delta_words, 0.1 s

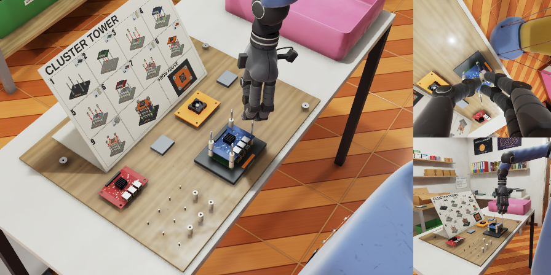R 103 935 823, -10 97 -21, 25 -18 -95, 0, tips 0 -12 176, 15 13 178, -15 7 177. Camera 1088, 0 78 62, 100 0 0

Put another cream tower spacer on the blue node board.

R down 5 near 1 tipaway 0t500503498i500494498m500500500
